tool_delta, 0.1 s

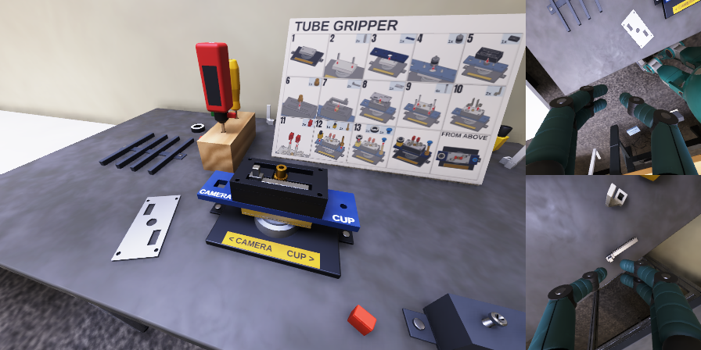R 612 158 249, 9 99 7, 76 -12 64, 18, tips 0 -18 145, 12 17 147, -12 17 147. L -328 -44 136, 0 100 -1, 72 -1 -69, 17, tips 0 17 145, 12 -16 146, -12 -17 147. Base. Head 0 38. Camera 233, 0 61 79, 100 0 0

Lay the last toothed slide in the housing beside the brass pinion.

R497498527500500500501t500500500i500500500m500500500 L500500500500500500499t500500499i500500500m500499500 B500500500
